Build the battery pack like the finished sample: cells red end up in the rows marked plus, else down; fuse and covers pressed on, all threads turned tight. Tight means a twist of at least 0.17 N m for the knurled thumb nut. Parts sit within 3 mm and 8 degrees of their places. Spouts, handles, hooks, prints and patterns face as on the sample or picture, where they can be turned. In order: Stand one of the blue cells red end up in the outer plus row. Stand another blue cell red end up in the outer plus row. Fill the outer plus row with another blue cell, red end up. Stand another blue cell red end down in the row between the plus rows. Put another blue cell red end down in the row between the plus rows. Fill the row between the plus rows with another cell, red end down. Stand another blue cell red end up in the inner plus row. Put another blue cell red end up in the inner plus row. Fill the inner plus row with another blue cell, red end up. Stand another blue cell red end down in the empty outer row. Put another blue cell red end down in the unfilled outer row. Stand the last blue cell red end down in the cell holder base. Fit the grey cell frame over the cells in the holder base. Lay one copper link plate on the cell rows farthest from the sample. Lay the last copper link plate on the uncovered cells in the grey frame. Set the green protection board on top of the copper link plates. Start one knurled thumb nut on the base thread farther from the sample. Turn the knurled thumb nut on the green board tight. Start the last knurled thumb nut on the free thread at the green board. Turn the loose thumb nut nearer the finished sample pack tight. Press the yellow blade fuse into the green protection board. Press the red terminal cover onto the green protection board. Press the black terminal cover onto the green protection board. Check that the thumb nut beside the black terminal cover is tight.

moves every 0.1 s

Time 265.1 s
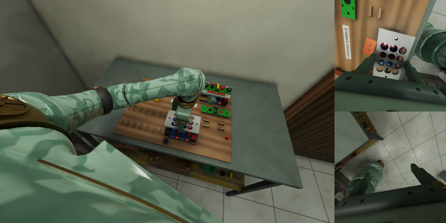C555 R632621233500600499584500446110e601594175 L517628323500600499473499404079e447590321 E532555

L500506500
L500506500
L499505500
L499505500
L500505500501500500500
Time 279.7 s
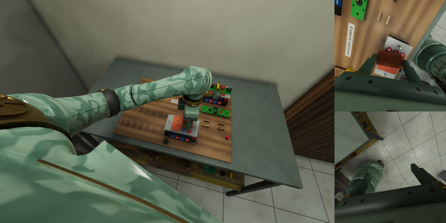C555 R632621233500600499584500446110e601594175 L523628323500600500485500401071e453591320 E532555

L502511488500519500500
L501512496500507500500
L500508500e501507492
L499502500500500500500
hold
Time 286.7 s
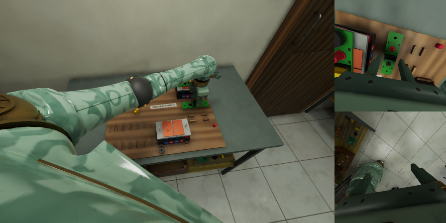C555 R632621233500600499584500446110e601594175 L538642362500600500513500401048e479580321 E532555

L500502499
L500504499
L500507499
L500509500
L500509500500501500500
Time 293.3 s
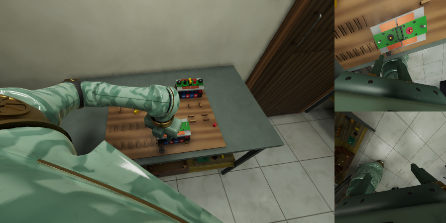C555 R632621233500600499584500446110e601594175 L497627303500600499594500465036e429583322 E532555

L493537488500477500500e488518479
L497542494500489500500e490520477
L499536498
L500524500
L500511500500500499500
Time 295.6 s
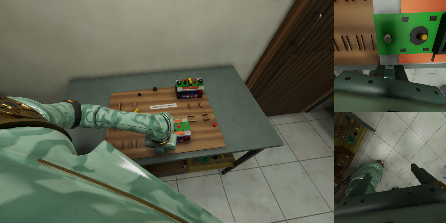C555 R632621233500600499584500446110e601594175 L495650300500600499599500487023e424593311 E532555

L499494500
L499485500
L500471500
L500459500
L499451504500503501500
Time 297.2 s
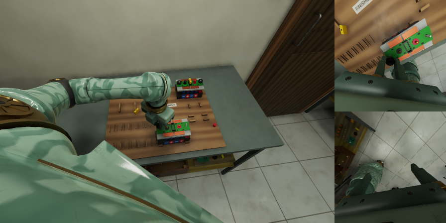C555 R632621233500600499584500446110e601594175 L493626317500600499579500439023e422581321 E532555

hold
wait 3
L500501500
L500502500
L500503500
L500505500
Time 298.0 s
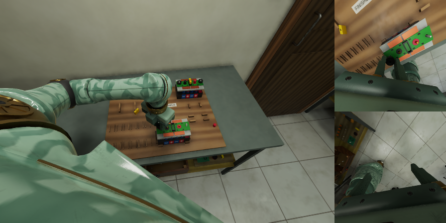C555 R632621233500600499584500446110e601594175 L493627317500600499579500439023e422581321 E532555

L500506499
L500505499
L500505499
L500505499
L500503500
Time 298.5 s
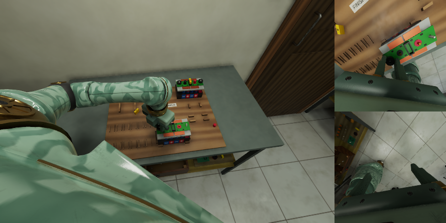C555 R632621233500600499584500446110e601594175 L493630317500600500579500439023e422583320 E532555

L500501499
hold
hold
L500500499500523500500e500505496
L500501499500546500500
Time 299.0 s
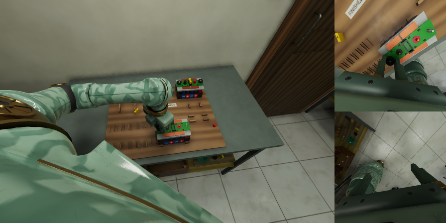C555 R632621233500600499584500446110e601594175 L493630317499600500563500422023e422584319 E532555

L500501499500555500500
L500501500500556500500e500505496
L500501500500556500500
L500501500500556500500e501506495
L500501500500556500500
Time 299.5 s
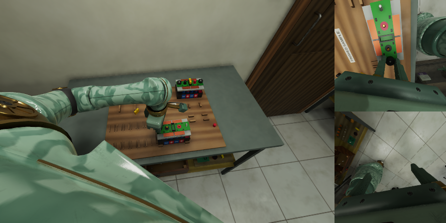C555 R632621233500600499584500446110e601594175 L493630317500600499475499403023e422586317 E532555

L500501500500556500500e501506495
L500501500500556500500
L500501500500557500500e501507495
L500501500501557500500
L500501500501556500500e501507494
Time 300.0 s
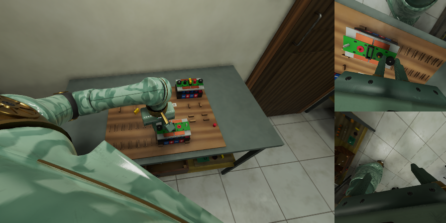C555 R632621233500600499584500446110e601594175 L493630317500600499401500485023e422589315 E532555

L500501500500556500500
L500501500500556500500e502507493
L500501500501556500500
L500501500501557500500e502508493
L500501500500556500500
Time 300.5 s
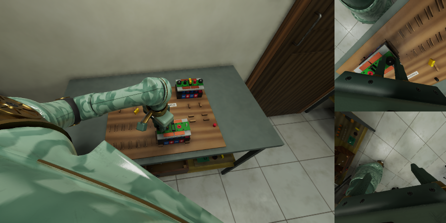C555 R632621233500600499584500446110e601594175 L493630317500600499437501578023e423592312 E532555

L500501500500556500500e503508492
L500501500501556500500
L500501500501557500500e501501498
L500501500500556500500
L500501500500553500500
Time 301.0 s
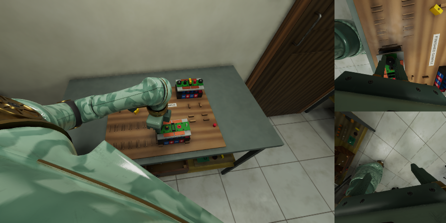C555 R633621233500600499584500446110e601594175 L493630317500600499535501593023e424594311 E532555

L500501500501533500500
L500501500500512500510
L500501500500502500505
L500500500501496500500
L500499500501476500500e499500501
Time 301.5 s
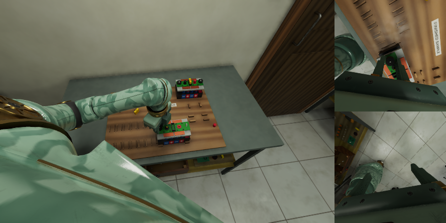C555 R632621233500600499584500446110e601594175 L493630317500600500547501588028e424594310 E532555

L500499500500454500500
L500500500500444500500e498494505
L499500500500442500500
L499500500500442499500
L500499500500442499500e498495505
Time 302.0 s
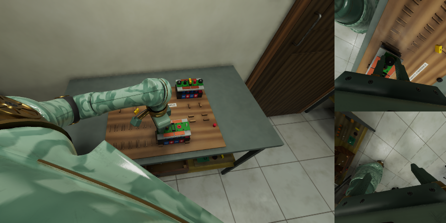C555 R633621233500600499584500446110e601594175 L493631317500600500448500585028e423591313 E532555

L500499499500443500500
L500500500500442500500e500495505
L500500500500442500500
L500500499500442500500e499496504
L500499500500442500500
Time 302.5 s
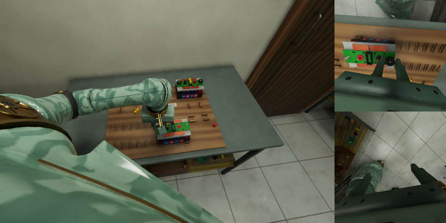C555 R632621233500600499584500446110e601594175 L493630317500600500400500504028e423588315 E532555

L500499500500442499500
L500499500500442499500e499496503
L500500499499442500500
L500500500499442500500e500497503
L500500500500442500500
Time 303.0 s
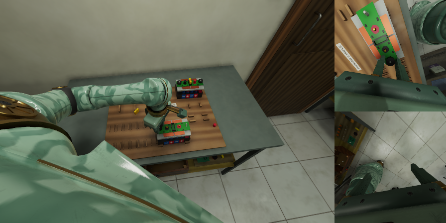C555 R632621233500600499584500446110e601594175 L493630317500600499460499408028e422585318 E532555

L500500500500442500500
L499499500500443500500e499496502
L499499500500442499500
L500500499500442499500
L500500500499442500500e500498503
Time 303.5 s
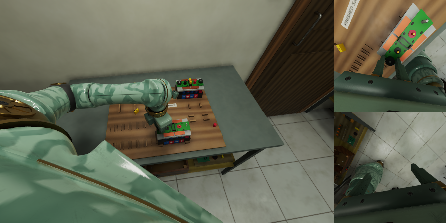C555 R633621233500600499584500446110e601594175 L493631317500600500553500415028e422583319 E532555

L500499500499442500500
L500499500500442500500
L500499500500442500500e500497502
L500500499500442500500
L500500499500446499500
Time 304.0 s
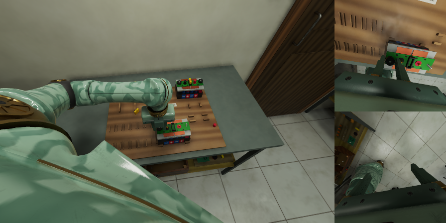C555 R632621233500600499584500446110e601594175 L493630316499600499598501518028e422581321 E532555

L500500500500466499500
L500500500500488500500
hold
hold
L499499500500501500471
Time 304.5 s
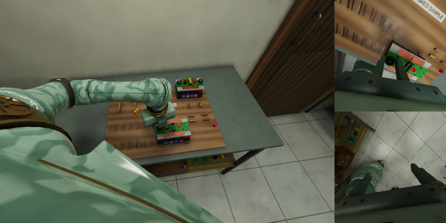C555 R632621233500600499584500446110e601594175 L493630317500600500593501538028e422581321 E532555

hold
hold
hold
L500500500500504500500
L500500500500524500500e500504497
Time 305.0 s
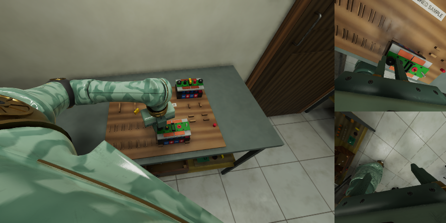C555 R632621233500600499584500446110e601594175 L493630317500600499595501531023e422581321 E532555

L500500500500546500500
L500500500500556500500
L500500500500557500500e500504497
L500500500500558500500
L500500500500559500500
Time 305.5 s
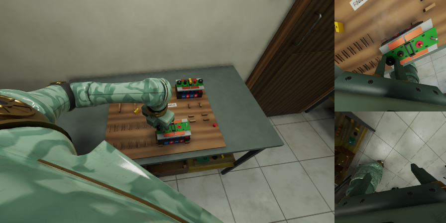C555 R632621233500600499584500446110e601594175 L493630317500600499575500433023e422583320 E532555

L500500500500558500500e501505497
L500500500501558500500
L500500500501558500500
L500500500500558500500e502505496
L500500500501558500500
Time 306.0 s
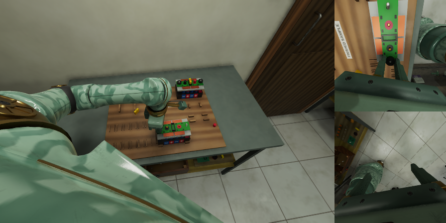C555 R632621233500600499584500446110e601594175 L493630317500600499476499403023e422585318 E532555

L500500500501558500500
L500500499501558500500e501505496
L500500499501558500500
L500500499500558500500e501506495
L500500499500558500500
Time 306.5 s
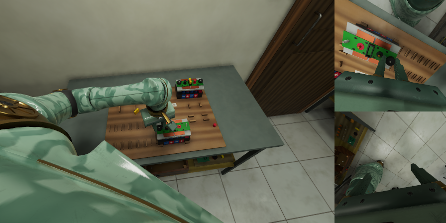C555 R632621233500600499584500446110e601594175 L493630317500600499403499476023e422587316 E532555

L500500499500558500500e501506495
L500500499500558500500
L500500499500558500500
L500500499500558500500e501506494
L500500499500558500500
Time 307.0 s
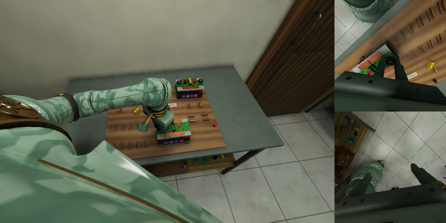C555 R632621233500600499584500446110e601594175 L493630317500600499426500568023e423590314 E532555

L499500499500558500500e501507493
L499500499500558500500
L499500499500558500500e502507494
L499500500500558500500
L499500500500554500500e502507493
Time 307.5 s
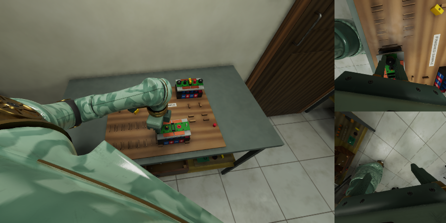C555 R632621233500600499584500446110e601594175 L493630316500600499525501597023e424593311 E532555

L499500500500534500500
L499500500500512500510
L499500500500502500505
hold
hold
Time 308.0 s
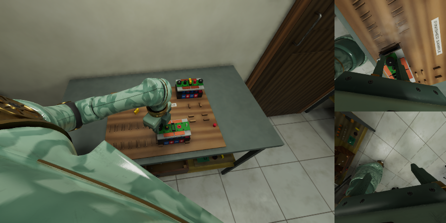C555 R632621233500600499584500446110e601594175 L493631317500600499554501584028e424594310 E532555

L500500500500496500500
L500499500500476500500
L500499500500454500500e498494505
L500499500500444500500
L500500499500442500500
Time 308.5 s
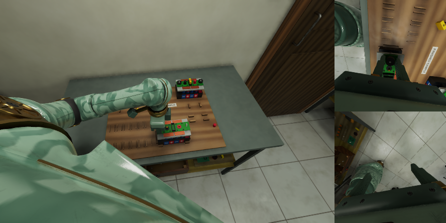C555 R633621233500600499584500446110e601594175 L493631317500600499489501599028e424592312 E532555

L500500500500442500500e498495505
L500499500500442500500
L500499499500442500500e499496505
L500499500500441500500
L500500500500442500500e499495504
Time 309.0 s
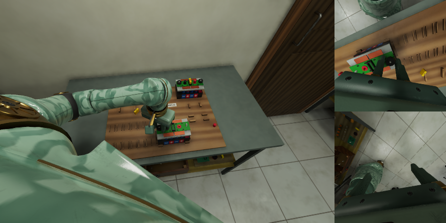C555 R632621233500600499584500446110e601594175 L493630317500600499407500536028e423589315 E532555

L500499500500442500500
L500500499500442500500e499496503
L500500500500442500500
L500500500500442500500
L499499500500442500500e499497503
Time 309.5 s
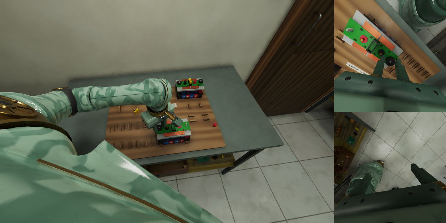C555 R632621233500600499584500446110e601594175 L493631317500600499425499434028e422586317 E532555

L500499500500442500500
L500500499500442500500
L500500500500442500500e499496502
L500499500500443499500
L500499499500443499500
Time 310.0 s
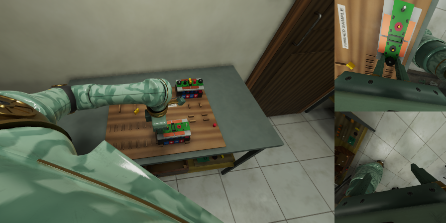C555 R633621233500600499584500446110e601594175 L493631317500600500523500403028e422584319 E532555

L499500500500442500500e500497503
L500500500499442500500
L500500499499442499500
L500499500500442500500e500497502
L500499500500442500500
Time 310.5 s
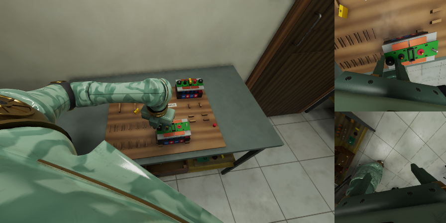C555 R633621233500600499584500446110e601594175 L493631317499600499597500476028e422582320 E532555

L500500500500442500500
L500500500500446500500e499498502
L500499500500466499500
hold
hold
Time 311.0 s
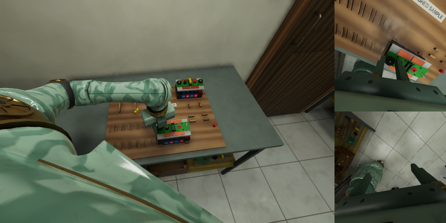C555 R632621233500600499584500446110e601594175 L493631317500600499593500538028e422581321 E532555

hold
L500500500500500500471
hold
hold
hold
L500500500500513500500
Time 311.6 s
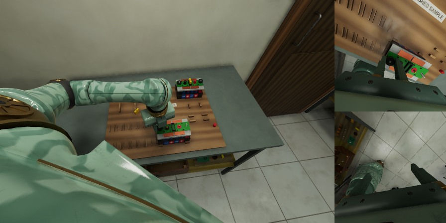C555 R633621233500600499584500446110e601594175 L493631317500600499593500538023e422581321 E532555

L500500500500536500500
L500500500500552500500e501504498
L500500500500558500500
L500500500501558500500
L500500500501558500500e501505496
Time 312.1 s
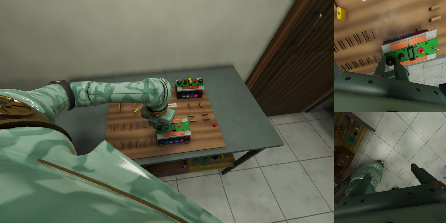C555 R632621233500600499584500446110e601594175 L493630317500600499588500452023e421582320 E532555

L500500500500558500500
L500500500501558501500
L500500500501558500500e502505496
L500500500501558500500
L500500500501558500500
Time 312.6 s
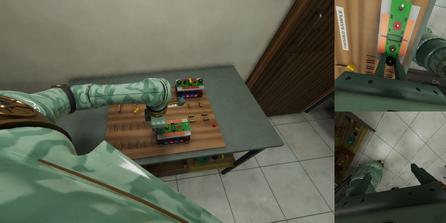C555 R632621233500600499584500446110e601594175 L493631317500600499498499400023e422584318 E532555

L500500500501558500500e502505496
L500500500501558500500
L500500500501558500500
L500500499501558500500e501505495
L500500499501558500500
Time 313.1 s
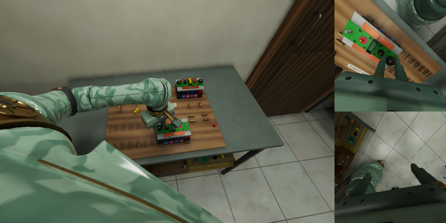C555 R632621233500600499584500446110e601594175 L493631317499600499410499456023e422586317 E532555

L500500499500558500500e501506495
L500500499500558500500
L500500499500558500500e501506495
L500500499500558500500
L500500499500558500500e501506495
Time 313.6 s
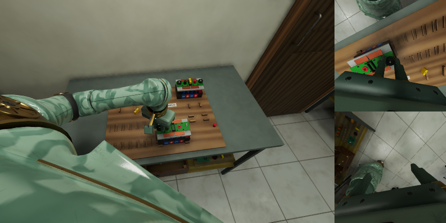C555 R632621233500600499584500446110e601594175 L493631317500600499419500558023e423589314 E532555

L500500499500558500500
L500500500500558500500e501506494
L499500500500558500500
L499500500500558500500e502507494
L499500500500558500500
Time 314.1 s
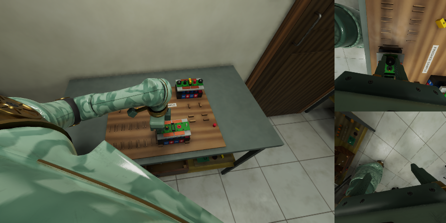C555 R632621233500600499584500446110e601594175 L493631317500600499514501599023e423592312 E532555

L499500500500545500500
L499500500500522500500
L499500500500506500510
L499500500500500500505
hold
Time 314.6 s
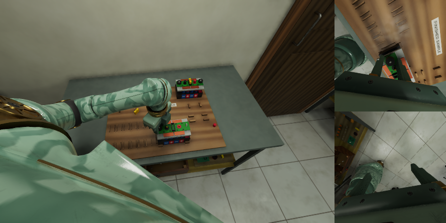C555 R632621233500600499584500446110e601594175 L493631317500600499553501585033e423593311 E532555

hold
L501500499500487500500e501501499
L500500499500464500500
L500499500500448500500e499495505
L500499501500442500500
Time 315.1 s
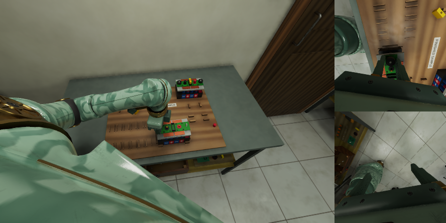C555 R632621233500600499584500446110e601594175 L493631316500600499520501598028e423592312 E532555

L500499500500442500500e498494505
L500499500500442500500
L500499499500442500500
L500500500500441500500e499496504
L500500500500442500500
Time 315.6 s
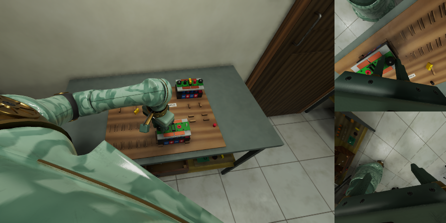C555 R632621233500600499584500446110e601594175 L493631317500600499416500554028e423589315 E532555

L500499500500442500500
L500499500500442500500e499496504
L499500500500442500500
L500500499500442500500
L500499500500442500500e499496503
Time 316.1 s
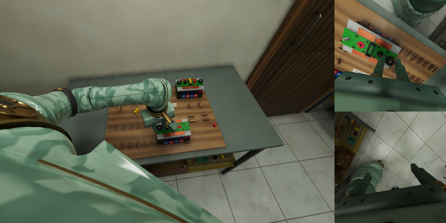C555 R632621233500600499584500446110e601594175 L493631317499600500413499451028e422586317 E532555

L500499500500442499500
L500500499500442500500
L500500499500442500500e500497503
L500500500499442500500
L499500500499442499500
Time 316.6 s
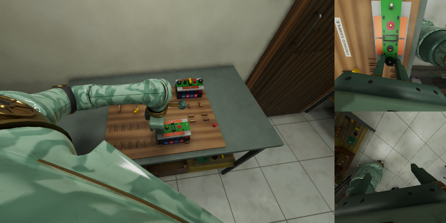C555 R632621233500600499584500446110e601594175 L493631316500600500492500400028e422584319 E532555

L499499500500442500500e499498502
L500499500500442500500
L501499500500442500500
L500500500500443500500e500497502
L500500500500443499500
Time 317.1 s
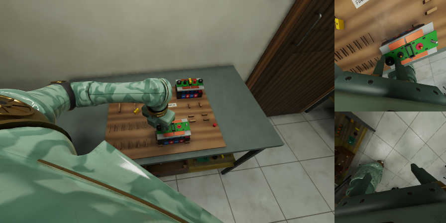C555 R632621233500600499584500446110e601594175 L493631317499600500590500456028e422582320 E532555

L500500499500442499500
L500499499500442500500
L499499500499454500500e500499501
L499500500499478500500
hold
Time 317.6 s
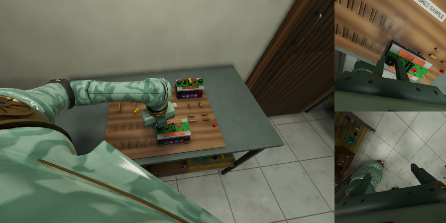C555 R632621233500600499584500446110e601594175 L493631317500600499593501537028e421581321 E532555

L500499500501500500500
hold
hold
L500500500500500500472
hold
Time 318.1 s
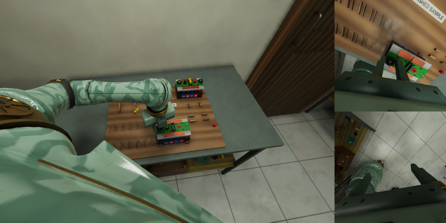C555 R632621233500600499584500446110e601594175 L493631317499600500592501539027e422581321 E532555

hold
hold
L500500500500513500500
L500500500500536500500
L500500500500552500500
